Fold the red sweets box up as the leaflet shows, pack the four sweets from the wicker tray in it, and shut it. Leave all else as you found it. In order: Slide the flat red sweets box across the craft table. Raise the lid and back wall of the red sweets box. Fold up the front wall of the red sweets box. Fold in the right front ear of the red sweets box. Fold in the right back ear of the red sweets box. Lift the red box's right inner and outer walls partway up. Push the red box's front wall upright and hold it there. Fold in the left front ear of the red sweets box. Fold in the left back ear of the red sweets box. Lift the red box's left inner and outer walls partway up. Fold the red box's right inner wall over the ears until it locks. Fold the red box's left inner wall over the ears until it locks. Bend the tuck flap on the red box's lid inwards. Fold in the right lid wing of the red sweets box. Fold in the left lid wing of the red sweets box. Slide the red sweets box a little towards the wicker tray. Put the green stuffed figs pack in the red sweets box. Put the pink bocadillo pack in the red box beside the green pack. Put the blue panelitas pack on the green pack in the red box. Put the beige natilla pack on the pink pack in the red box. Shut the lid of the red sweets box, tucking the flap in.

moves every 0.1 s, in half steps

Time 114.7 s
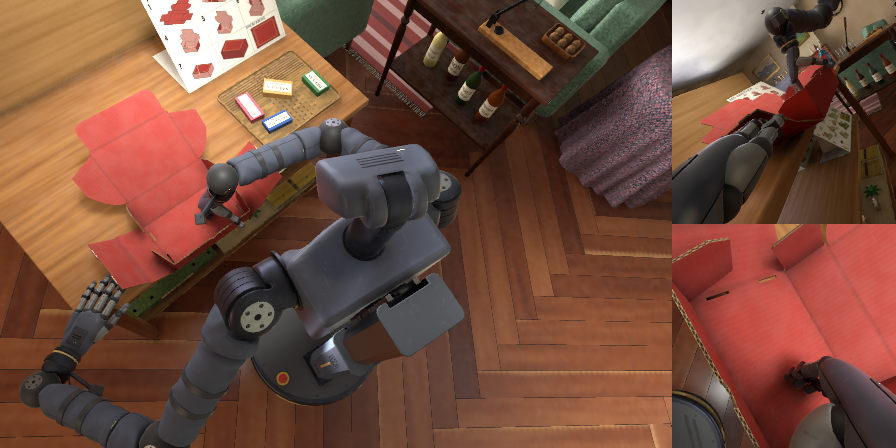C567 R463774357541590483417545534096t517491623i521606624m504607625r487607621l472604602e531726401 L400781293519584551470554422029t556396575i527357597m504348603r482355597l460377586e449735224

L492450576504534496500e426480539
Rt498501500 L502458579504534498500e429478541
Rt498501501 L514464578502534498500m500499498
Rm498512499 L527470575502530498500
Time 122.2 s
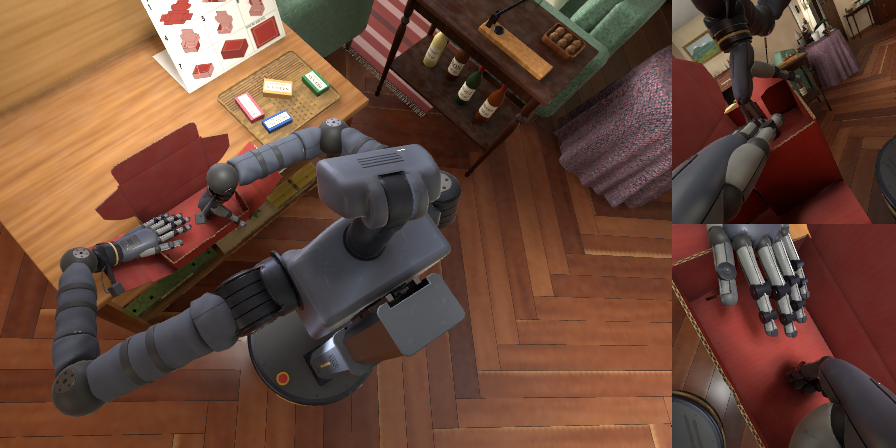C567 R463774358541590483417544534096t515487623i521606624m504607625r487607621l472604602e531726401 L424782335532594513434532432029t554395574i527357597m505347602r482355597l460378586e416715248

hold
Rt500506502i500497501m499506499r500497500l500499501
R504506500504502504500i500485501m500492500r500489500l500493504e505488511 Lt503501500l500499499
R504486498510500521500i500484501m500488500r500487500l500491505e513470527
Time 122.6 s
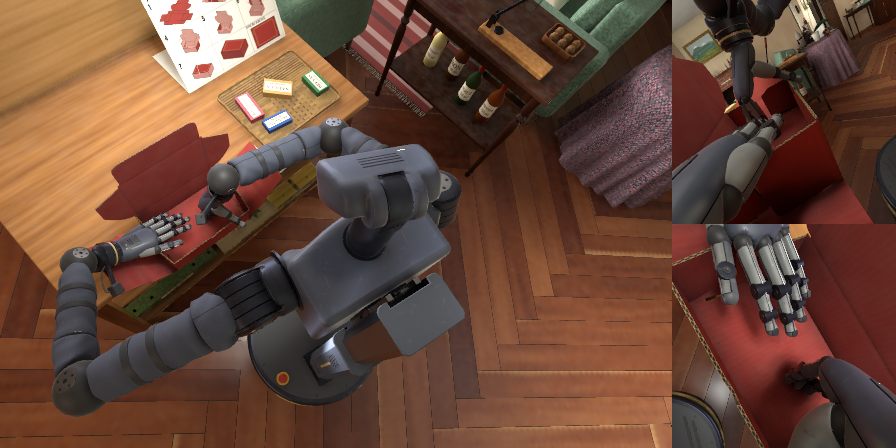C567 R463774358539591484416542535096t515487623i521600625m504607625r487603621l472602604e532725402 L424782335532594513434532432029t555396574i527357597m505347602r482355597l460376584e416715248

R502448498511498529500t500501500i500487500r500487500l501490504e517462532 L502516498t503501500l500500501
R504416498511498529500m500488500r500494500l501492503e515460530
R515408514509492527500t500510502i500495500m500499500r500494500e528460537 Lt503502501l500502503
R531418535505480527500t500504501i500499500m500499500r500499500e559466552 Lt502501501l500503503
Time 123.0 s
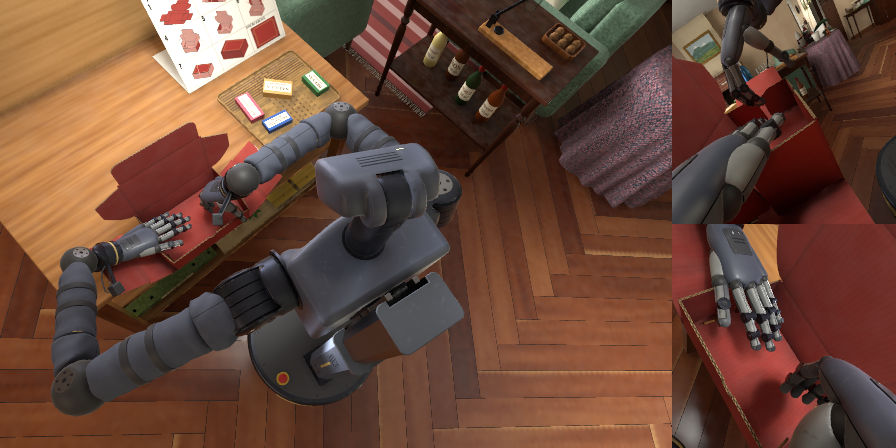C567 R464760359518598493408519535083t515491624i521587625m504591625r487590621l473591608e536717410 L424782335532594513434532432029t556396574i527357597m505347602r482355597l460377586e416715248

R544438559504470522500t500511501m500496500r500497500 Lt503502501l500500499
R553458576502462518500t500510499m500495500e615500558 Lt501501501l500501500
R556470582500458516500m500495500 Ll499498497
R558476582500458516500t500510501i500494501m500496500 Lt501501500
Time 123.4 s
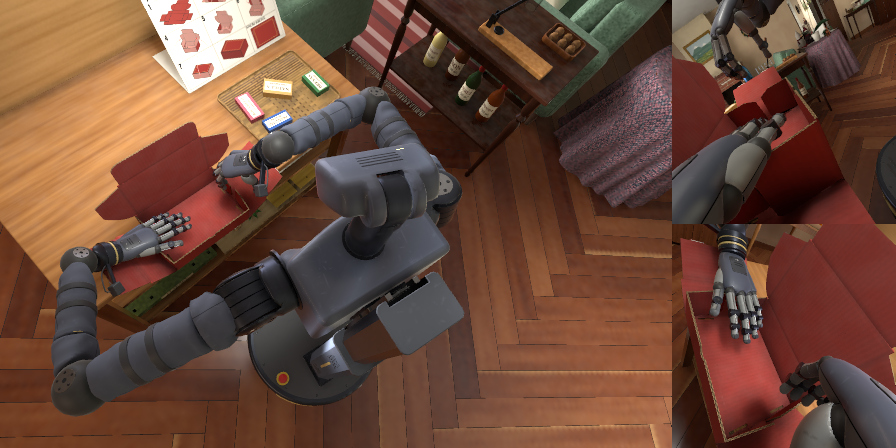C567 R474749374504600498401504510068t515505624i521587625m504588625r487588621l473590609e559715422 L424782335532594513434532432030t556397575i527357597m505347602r482355597l460378586e416715248

R558476582500458516500t500498500i500501500m500499500 Lt501501500l500499499
R558480582498458518500t500499500
R560496582496460524500t500498499i500503500 Lt501501500
R562516583493462529500i500501500 Lt503501500l499500500
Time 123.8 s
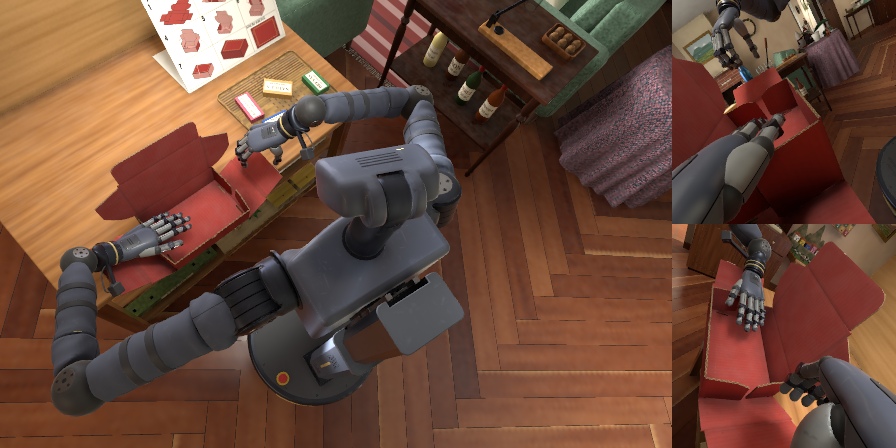C567 R487745391489599496403489479067t515505625i521587625m504587625r487588621l473590609e589714425 L424782335532594513434532432030t555397574i527357597m505347602r482355597l461377584e416715248

R559536574489466533500t500501500 Lt504502500l499500501
R553550568486470535500e599554456
R548562559486474537500e572574447
R543570551484476537500e546580446 Lt499499501l499500500
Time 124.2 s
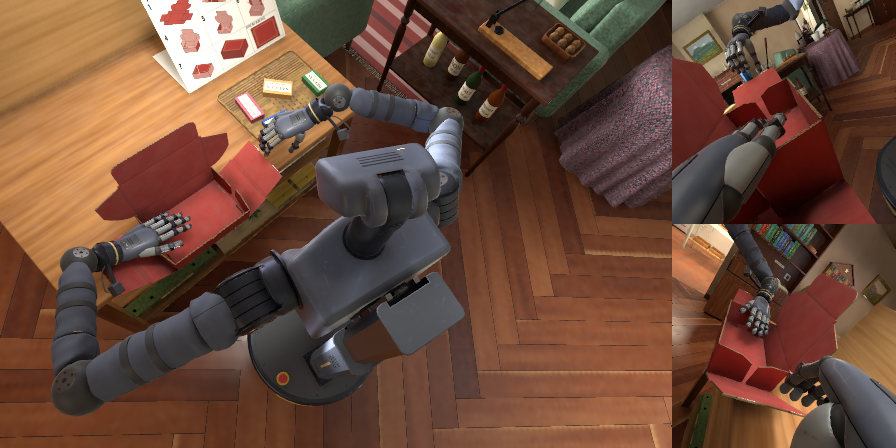C567 R498754405466592482416462461066t515506624i521587625m504587625r487588621l473590609e611725416 L424782335532594513434532432031t558397574i527357597m505347602r482355597l460376584e416715248

R529574533487480529500 Ll500501500
R505570509492488517500
R490552495497494508500 Ll500500499
R491526493 Ll500500501
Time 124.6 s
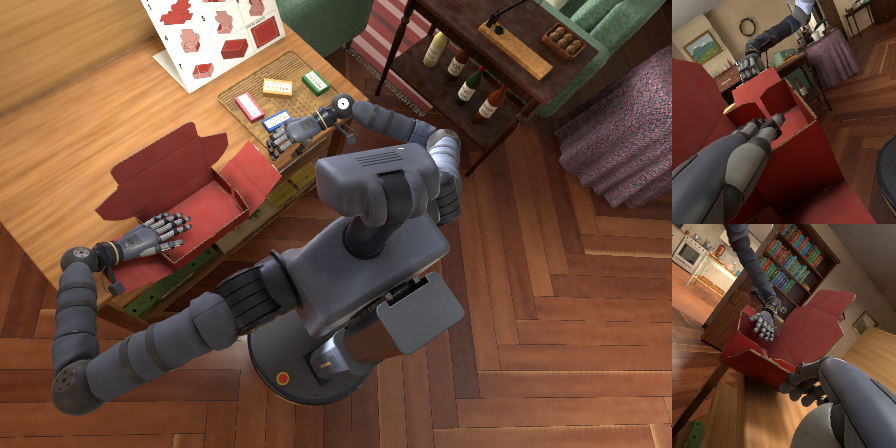C567 R501766409455585473427447457066t515506625i521587625m504587625r487588621l473590609e612737409 L424782335532594513434532432029t555396575i527357597m505347602r482355597l460377585e416715248

Ll500501501
hold
Lt502501500
R488496495500498500500 Ll500501501
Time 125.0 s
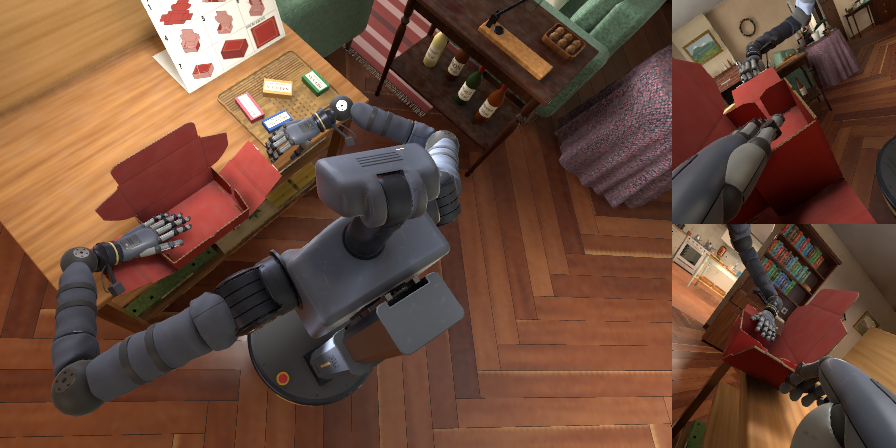C567 R501768408455585473427447456066t515506625i521587625m504587625r487588621l473590609e612737409 L424782335532594513434532432029t555396575i527357597m505347602r482355597l460378585e416715248

R471492487498494504500 Ll500499500
R458482478493488509500
R451468469488482517500 Ll500500501
R448464463486480519500 Lt503501500l500500499
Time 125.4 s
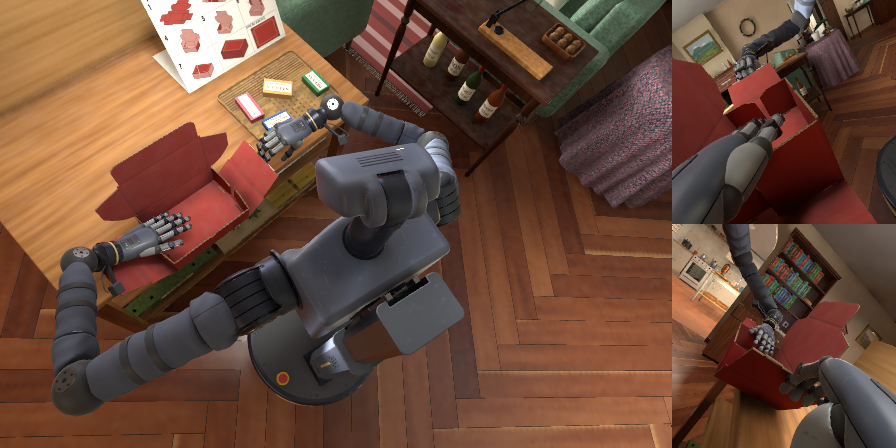C567 R493764404451580465435440453066t515506625i521587625m504587625r487588621l473590609e604741409 L424782335532594513434532432029t555396574i527357597m505347602r482355597l460376585e416715248

R444466458486480515500e435518503 Ll500501500
R442472456491482511500e435512503 Ll500501501
R443476452493488509500e442512500 Ll500500499
R447484450495494506500m500501500e452512497
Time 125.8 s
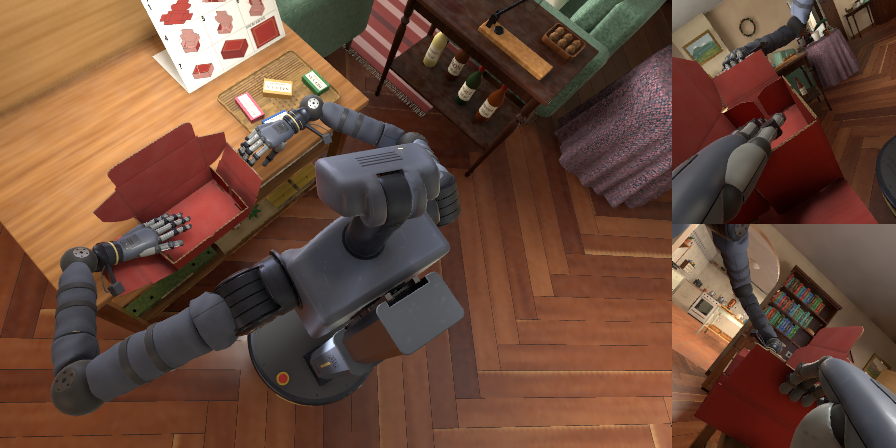C567 R481757394449572452448430451066t515506625i521587625m504587625r487588621l473590609e591745410 L424783335532594513434532432029t557396574i527357597m505347602r482355597l461379588e416715248

R451490453498498502500e458508498
R452498455
R454508457500500500500 Lt500500501l499498496
R456518459m500502500 Ll499497495
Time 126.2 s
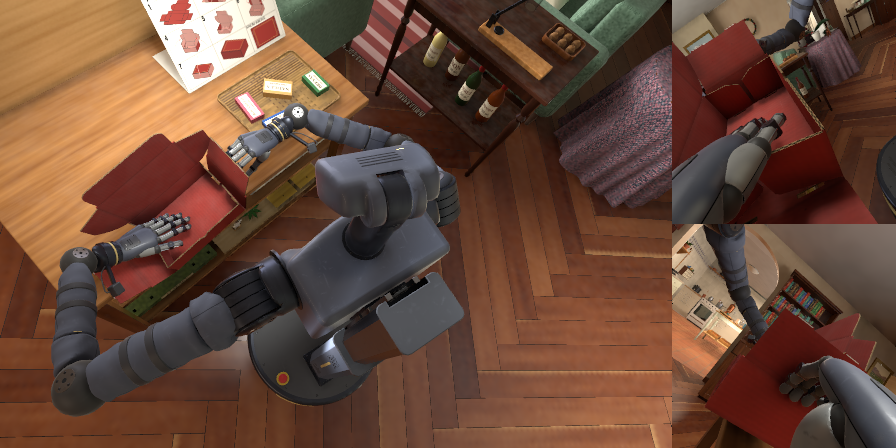C567 R471756384449571451449429451065t515506625i521587625m504586625r487588621l473590609e582747409 L424782335532594513434532432030t557396574i527357597m505347602r482355597l461380589e416715248

R460528460 Lt501501500l499497495
R464538462507500495500 Ll500497494
R465546464514500485500i500505500 Lt501500500l499496494
R469548471522500478500i500505500m500503501e466472519
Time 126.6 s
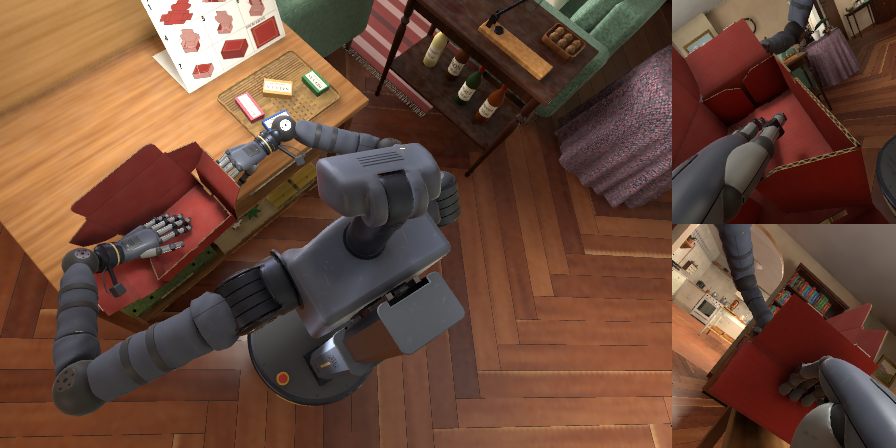C567 R464763377452574453446433448065t515506625i521586625m504587625r487588621l473590609e575749406 L425783335532594513434532432030t558397574i527357597m505347602r482355597l460377584e416716248

R480542484527500473500i500502500 Lt498499500l500500501
R492528495525500476500i500499500m500501500 L500500500500500500500
R500514500i500499500
hold
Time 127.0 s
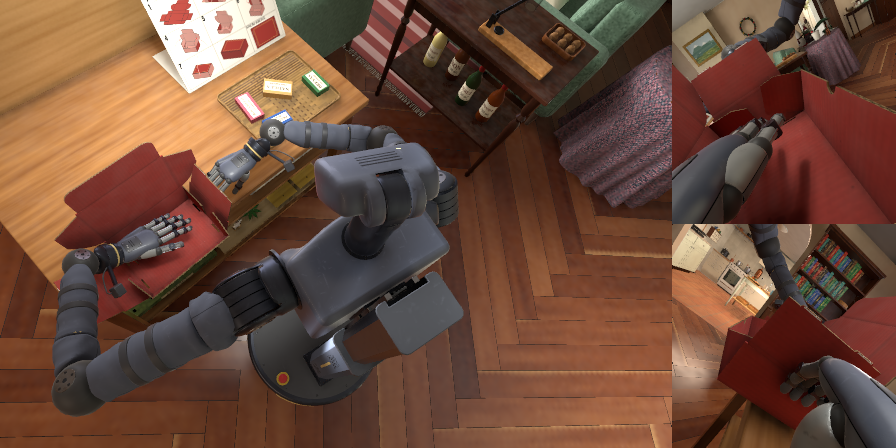C567 R461770375464587465438450439066t515506625i521587625m504588625r487588621l473590609e570742411 L425784334532594513434532432029t556396574i527357597m505347602r482355597l460377585e417716248

hold
hold
Rm499500500
hold
R502500500 L502502500
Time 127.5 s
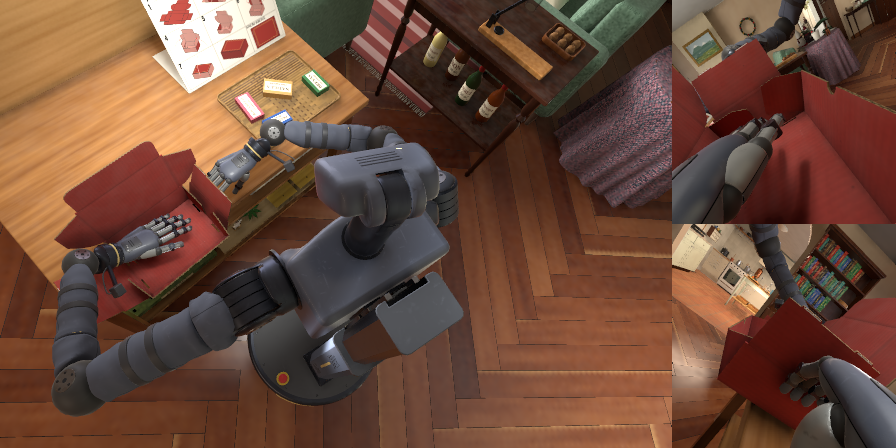C567 R461770375464587466438450439066t515506625i521587625m503588625r487588621l473590609e570742411 L424784335532594513434532432029t555396574i527357597m505347602r482355597l460377585e416716248

Rm500499500 L504502498
hold
L500500500
Rm501500500
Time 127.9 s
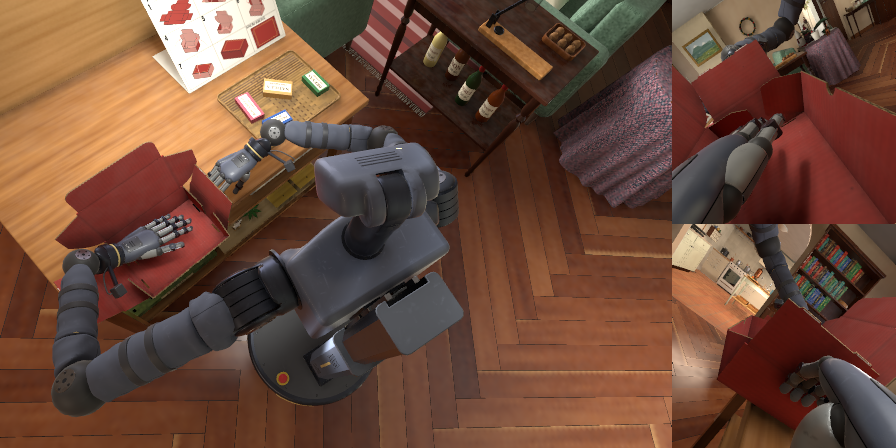C567 R461770375464587466438450440066t515506625i521587625m503587625r487588621l473590609e570742411 L425784334532594513434532432029t555396574i527357597m505347602r482355597l460377585e416716248

hold
L500502500500500502500
L490506495496498516500
Rm500501500 L479508490491496529500
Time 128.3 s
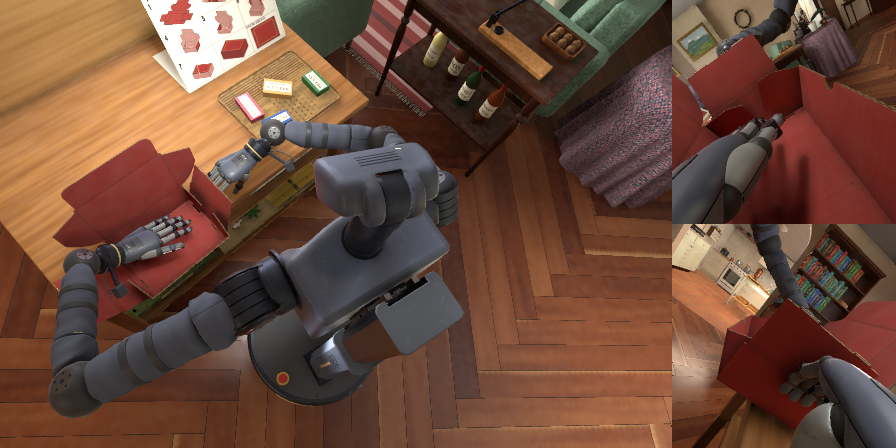C567 R461770375464587466438450440066t515506625i521587625m504587625r487588621l473590609e570742411 L423785334524596511432525431029t555396574i527357597m505347602r482355597l460377585e416714247

L473508489488496535500
L473510491489496533500
L482514494494498521500
L492516497497500510500
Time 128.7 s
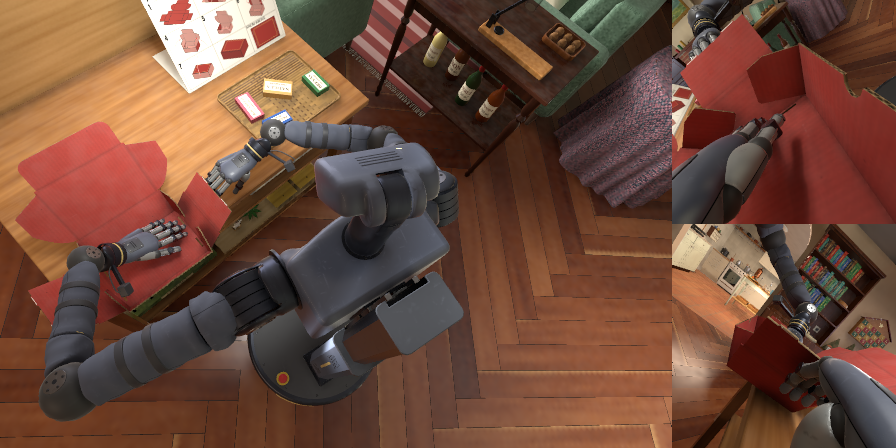C567 R461770375464587466438450440066t515506625i521587625m504587625r487588621l473590609e570742411 L418788332505600505430507429029t555396574i527357597m505347602r482355597l460377585e415708246

L498516498
R504500502500502498500 L500514502
R518498518500504500500 L501510506m500501502
R532496537500508502500 L503506512m500501502
